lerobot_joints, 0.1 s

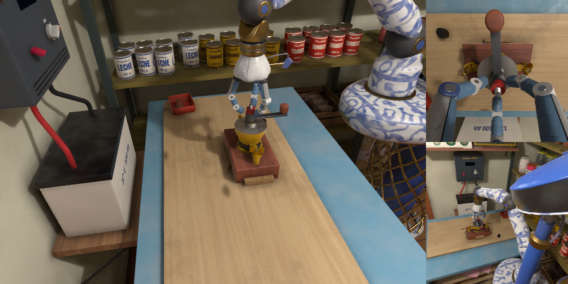R joints -9 39 13 70 -9 72 -38, 593 162 193, 0 0 -100, 50 87 0, 35, tips 0 -25 147, 22 13 147, -22 13 146. Torso joints 554. Base. Camera 771 828 593, -9 -80 -60, -99 14 -5
{"j1.pos": -9.3, "j2.pos": 39.2, "j3.pos": 13.0, "j4.pos": 70.1, "j5.pos": -8.7, "j6.pos": 71.6, "j7.pos": -37.7, "grip.pos": 24, "thumb_x.pos": 0.0, "thumb_y.pos": -25.1, "thumb_z.pos": 146.8, "index_x.pos": 22.2, "index_y.pos": 12.8, "index_z.pos": 146.6, "middle_x.pos": -21.5, "middle_y.pos": 12.9, "middle_z.pos": 146.3, "t1.pos": 553.8, "forward.pos": 0.0, "left.pos": 0.0, "turn_left.pos": 0.0}

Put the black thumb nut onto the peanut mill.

{"j1.pos": -9.4, "j2.pos": 38.9, "j3.pos": 13.0, "j4.pos": 69.4, "j5.pos": -8.6, "j6.pos": 72.6, "j7.pos": -37.7, "grip.pos": 27, "thumb_x.pos": 0.0, "thumb_y.pos": -27.8, "thumb_z.pos": 146.8, "index_x.pos": 23.6, "index_y.pos": 13.7, "index_z.pos": 146.7, "middle_x.pos": -24.1, "middle_y.pos": 13.6, "middle_z.pos": 146.3, "t1.pos": 553.8, "forward.pos": 0.0, "left.pos": 0.0, "turn_left.pos": 0.0}
